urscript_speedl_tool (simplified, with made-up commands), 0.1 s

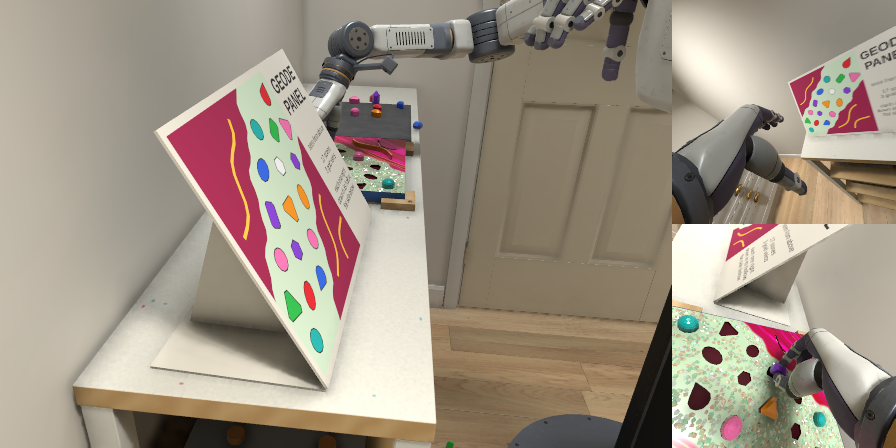R -23 358 990, -2 100 -3, -60 -4 -80, 3, tips 16 35 124, 16 61 125, 7 45 63, -11 43 56, -22 42 50. L 250 95 584, -32 94 -13, 86 34 37, 96, tips 15 12 123, 21 -106 124, 4 -106 125, -13 -107 122, -28 -104 102. Base. Camera 1257, 1 45 89, 100 -2 0

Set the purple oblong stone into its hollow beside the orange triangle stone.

right: speedl(in_tool([0.000, 0.000, 0.000, 0.01, -0.09, 0.09]), a=5)
right: rq_move(255)
right: set_thumb([0.000, 0.000, 0.000])
right: set_index([0.000, 0.000, 0.000])
right: set_middle([0.000, 0.000, 0.000])
right: set_ring([0.000, 0.000, 0.000])
right: set_little([0.000, 0.000, 0.000])
left: speedl(in_tool([0.000, 0.000, 0.000, 0.00, 0.00, 0.00]), a=5)
left: rq_move(0)
left: set_thumb([0.000, 0.000, 0.000])
left: set_index([0.000, 0.000, 0.000])
left: set_middle([0.000, 0.000, 0.000])
left: set_ring([0.000, 0.000, 0.000])
left: set_little([0.000, 0.000, 0.000])
set_base([0.000, 0.000, 0.00])
